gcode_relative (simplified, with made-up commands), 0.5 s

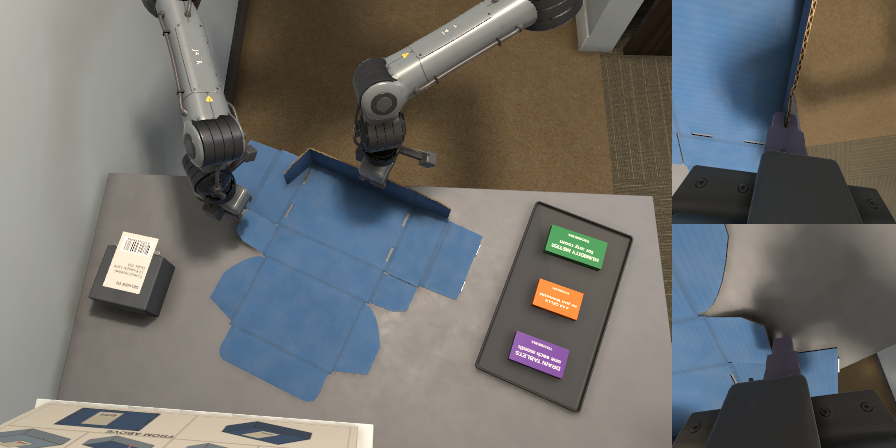R 644 -221 841, 0 -1 -100, -30 -95 1, 0. L 540 68 861, 0 0 -100, -96 29 0, 2. Base. Camera 1014 113 1903, -33 -11 -94, -15 99 -6

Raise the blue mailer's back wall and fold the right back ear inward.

T1 G91 G1 X-1.2 Y-3.1 Z-4.4
T2 G91 G1 X0.0 Y0.0 Z0.0 A0.0 B0.0 C0.0 S0.2
